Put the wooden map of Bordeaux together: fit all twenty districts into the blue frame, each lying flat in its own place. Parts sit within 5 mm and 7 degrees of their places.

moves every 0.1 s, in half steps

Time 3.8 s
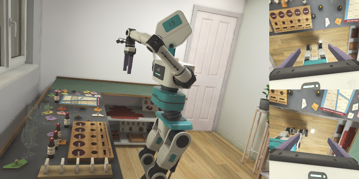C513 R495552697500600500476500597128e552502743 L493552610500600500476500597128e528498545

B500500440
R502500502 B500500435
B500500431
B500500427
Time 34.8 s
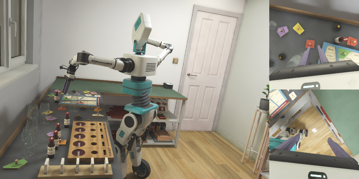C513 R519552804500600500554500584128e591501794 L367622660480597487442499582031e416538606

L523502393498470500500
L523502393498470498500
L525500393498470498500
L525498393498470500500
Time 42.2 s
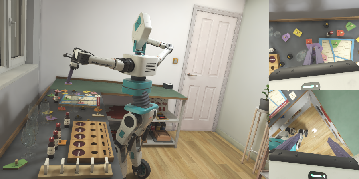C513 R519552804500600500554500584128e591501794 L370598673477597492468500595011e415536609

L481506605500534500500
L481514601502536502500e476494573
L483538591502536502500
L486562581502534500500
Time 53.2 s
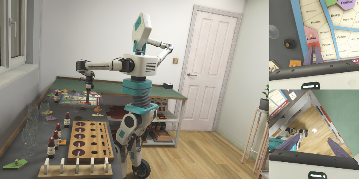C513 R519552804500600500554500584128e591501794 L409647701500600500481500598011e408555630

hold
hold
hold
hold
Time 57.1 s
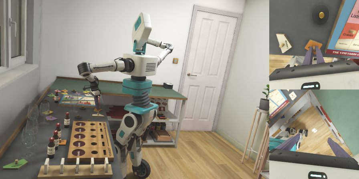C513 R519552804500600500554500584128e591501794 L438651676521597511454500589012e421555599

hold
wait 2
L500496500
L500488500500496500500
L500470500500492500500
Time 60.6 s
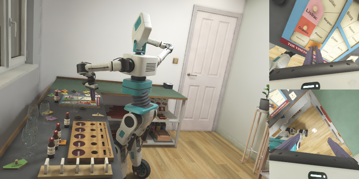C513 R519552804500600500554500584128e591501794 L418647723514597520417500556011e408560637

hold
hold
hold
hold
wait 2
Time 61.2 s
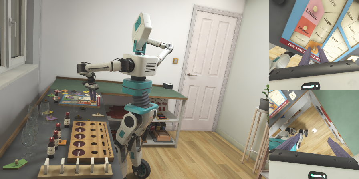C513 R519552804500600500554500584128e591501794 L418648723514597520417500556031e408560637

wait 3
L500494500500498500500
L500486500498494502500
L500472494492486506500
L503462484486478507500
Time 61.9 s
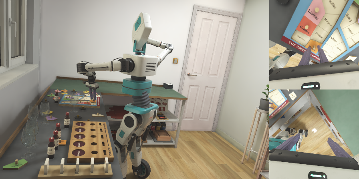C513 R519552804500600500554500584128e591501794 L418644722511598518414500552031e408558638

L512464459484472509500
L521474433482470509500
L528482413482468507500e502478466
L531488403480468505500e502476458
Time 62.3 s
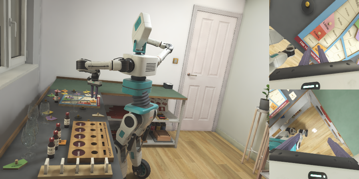C513 R519552804500600500554500584128e591501794 L423638709502600506405500532031e408553633

L531488401478468505500e504484460
L533488402478468503500e506490460
L533492400478468501500
L533496400478470501500
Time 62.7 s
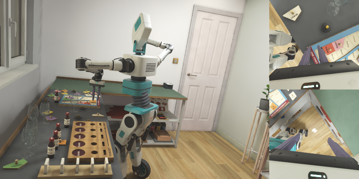C513 R519552804500600500554500584128e591502793 L430636687499600491400500508031e409551623

L531500401478470499500
L533508400478468497500
L533512400478468497500
L533512402478468497500
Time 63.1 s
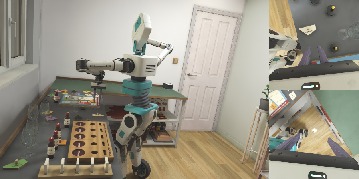C513 R519552804500600500554500584128e591502793 L437637665504597476401500484031e413551612

L533512402478468495500
L533512406478470493500e529498447
L526516419480472493500
L519520441482474493500
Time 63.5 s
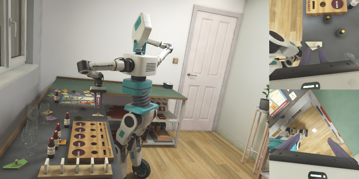C513 R519552804500600500554500584128e591501794 L444640645515592464408500462031e420552601

L512516467488482495500
L505510488494492498500
L500506498
L500502502498498500500
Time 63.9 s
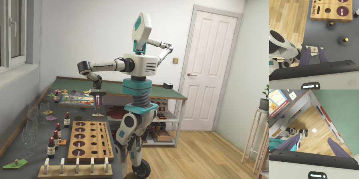C513 R519552804500600500554500584128e591501794 L445642641521589460411500454031e421553599

hold
L498500500500500500500
hold
L500500500
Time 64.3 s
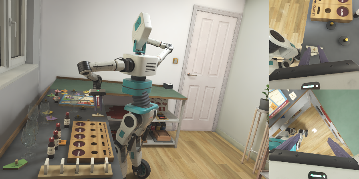C513 R519552804500600500554500584128e591501794 L445643641521589460412500453031e420553600

L500502500
L500510500
L500520498
L500526498
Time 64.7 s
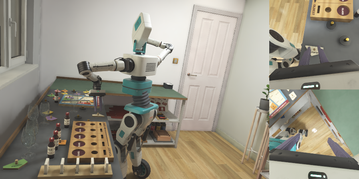C513 R519552804500600500554500584128e591501794 L445645641521589460412500453031e420554600

L500528500
L500524500
L500516500
hold
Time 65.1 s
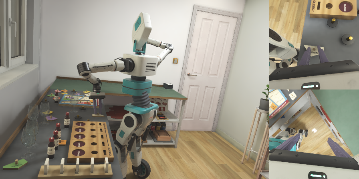C513 R519552804500600500554500584128e591501794 L445650641521589460412500453031e419556602

L500502500
L500500500500500500469
L500500500
hold
hold
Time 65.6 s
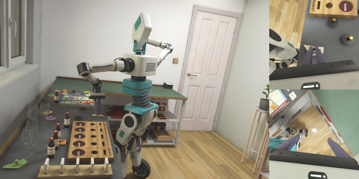C513 R519552804500600500554500584128e591501794 L445650641521589460412500453011e419556602

hold
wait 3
L500496500502502500500
L500490500504502502500
L500474500506506504500
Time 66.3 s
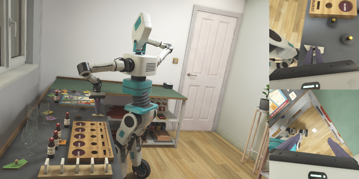C513 R519552804500600500554500584128e591501794 L445649641520590461411500454011e420555601

L498458502510510505500
L490446503514514505500
L478440503516514507500
L458436506516514507500
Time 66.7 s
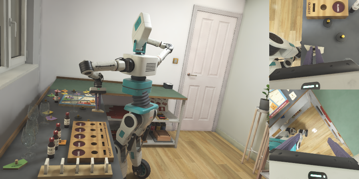C513 R519552804500600500554500584128e591501794 L443638641512594469407500462011e426550592

L437436511516516505500
L425436512516516505500
L424436506516516505500
L432436489516516505500
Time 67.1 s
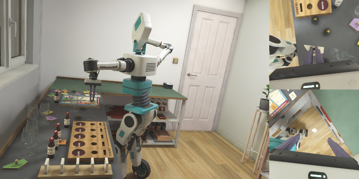C513 R519552804500600500554500584128e591501794 L428624643506598480404500474011e435546583

L444436469516516505500
L457436448518516505500e593510445
L467438432516516503500e599524447
L476442431514514503500
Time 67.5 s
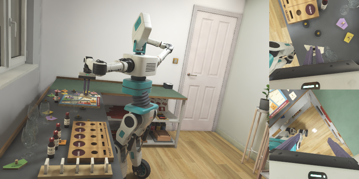C513 R519552804500600500554500584128e591502794 L418609633501600493401500485011e453548572

L481450439512512503500
L486468459508510500500
L491484480
L496494492500502500500
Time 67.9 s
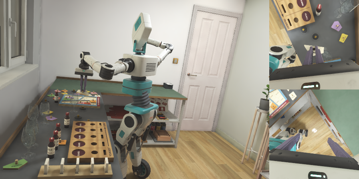C513 R519552804500600500554500584128e591501794 L415602623500600500400500492011e463551569

hold
hold
hold
B500500499
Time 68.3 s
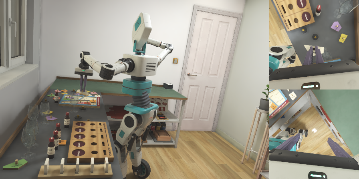C513 R519552804500600500554500584128e591501794 L415601623500600500400500492011e464551569

B500500494
B500500484
B500500471
R502500500 L500500502 B500500460
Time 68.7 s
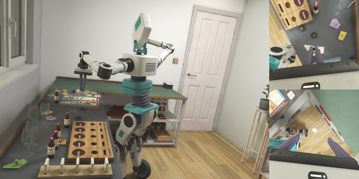C513 R524552804500600500558500581128e596501790 L412601628500600500400500497011e458551572

B500500450
R502500500 L500500502 B500500441
B500500434
L500500502 B500500429
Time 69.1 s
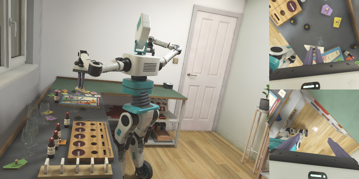C513 R545552803500600500571500570128e613502777 L403602650500600500401500515011e439551586

B500500425
B500500424
R502500500 B500500424
B500500426
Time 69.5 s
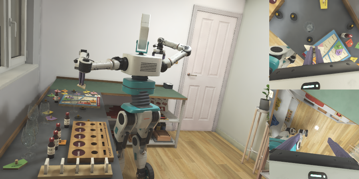C513 R571552796500600500586500552128e632502755 L398602679500600500407500537011e418550609

R500500500 B500500430
B500500436
B500500443
B500500452
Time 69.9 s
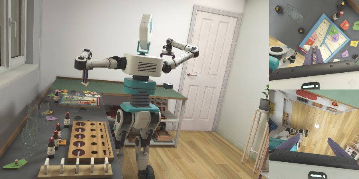C513 R592552785500600500594500534128e643502733 L399602705500600500416500555011e404550632

B500500463
R498500500 L498500498502500500500 B500500474
B500500486
R498500502 B503500495
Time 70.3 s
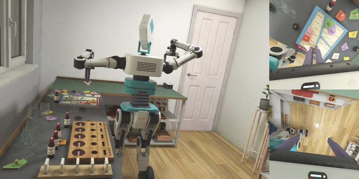C513 R600552779500600500597500526128e647502723 L401602716500600500421500562011e400551642

B513500499
L500500500 B529500498
B544500495
B553499494
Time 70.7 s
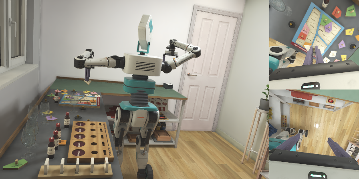C513 R598552789500600501597500525128e644502733 L399601727500600501422499562011e398551654

B555499494
L500500500 B551500494
B542500495
B529500497
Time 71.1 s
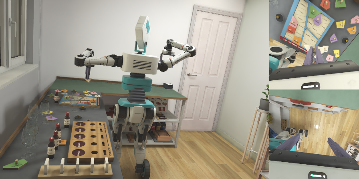C513 R594552810500600500597500523128e639502752 L394602752500600500423500564011e391551678

B514500499
hold
hold
hold
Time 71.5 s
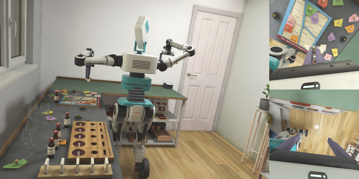C513 R593552813500600500597500523128e638501755 L393601755500600501423500564011e391551681

hold
hold
hold
L494504498498502502500
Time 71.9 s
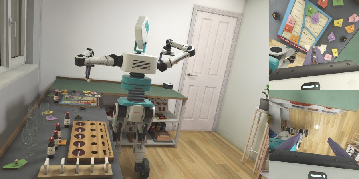C513 R593552813500600500597500523128e638501755 L393602755500600500423500564011e391551681

L484514493498504502500
L463530486494508506500
L443546477489514511500
L429556472487516513500
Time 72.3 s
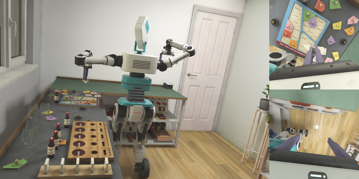C513 R593552813500600500597500523128e638502755 L385608752495600495427500569011e391550680

L423562470487518515500e502494498
L421564470487518517500e502498496
L419562470487520517500e500498500
L419562470487520517500
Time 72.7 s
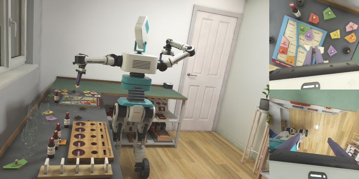C513 R593552813500600500597500523128e638501755 L368622745483598487438500578011e391548680

L421562470489518517500
L425562472489518517500
L433560475491520520500
L451554483491518518500
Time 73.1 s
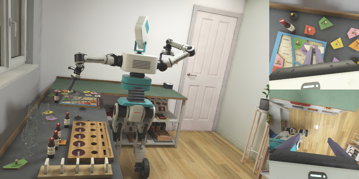C513 R593552813500600500597500523128e638501755 L352635739468593482449500586011e390546683

L472546491493516516500e493502518
L488530497495510510500
L496514500500506506500
L500504500500502502500
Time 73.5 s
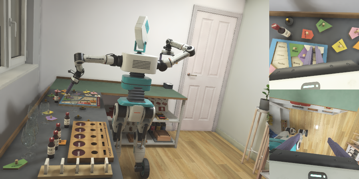C513 R593552813500600500597500523128e638501755 L348642737459589481457499590011e388546685

L502502500
hold
hold
hold
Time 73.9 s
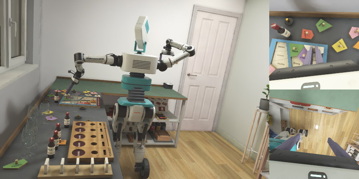C513 R593552813500600500597500523128e638501755 L348643737459589481457499590011e388546685

L498498502510500499500
L498500504520498497500
L500510502516498497500
L500520500
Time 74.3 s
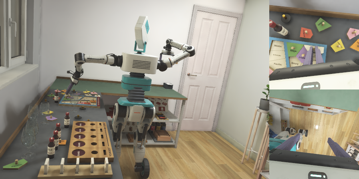C513 R593552813500600500597500523128e638501755 L348644738461591490456491589011e391546681

L498516494
L498506492
L500502492494500502500
L500502496488500503500
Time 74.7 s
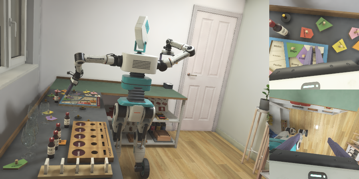C513 R593552813500600500597500523128e638501755 L348646737460591487456493590011e390546682

L500504500486500503500
L500502502486500501500
L500504502
L500506502
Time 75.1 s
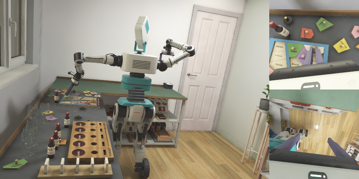C513 R593552813500600500597500523128e638501755 L348647737459589480456500590011e387546688

hold
hold
L500502500500500500520
hold
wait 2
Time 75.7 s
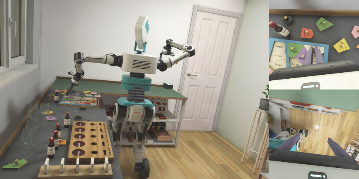C513 R593552813500600500597500523128e638501755 L348647737459589481456500590021e387546688

hold
hold
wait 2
L500496502500502500500
L498488502500504498500
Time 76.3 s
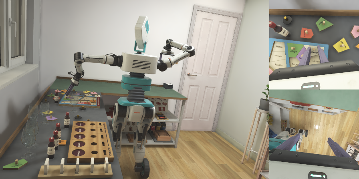C513 R593552813500600500597500523128e638501755 L348646737459589481457500590031e387546688

L494476500502510496500e516504471
L484464499504516492500
L460462502505522490500
L434468503503526488500
